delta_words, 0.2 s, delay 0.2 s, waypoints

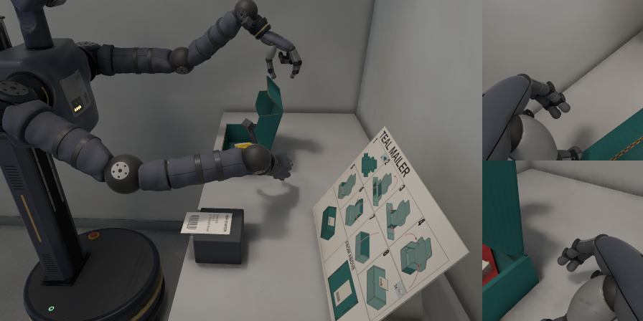R 74 560 899, -25 74 62, 92 0 38, 71, tips 15 4 124, 24 89 125, 7 89 125, -10 40 66, -21 39 60. L 130 330 1100, 9 99 -9, -98 11 18, 44, tips 15 -17 124, 23 -76 125, 6 -76 125, -10 -40 66, -22 -40 59. Base. Camera 1380, -1 51 86, 100 1 0

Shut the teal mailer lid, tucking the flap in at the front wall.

R right 0 tipnear 1 open 1t500500500i500500500m500500500r500500500l500500500 L left 20 down 30 cw 1 open 1t499500500i500500501m500500501r500500500l500500500 B500500500
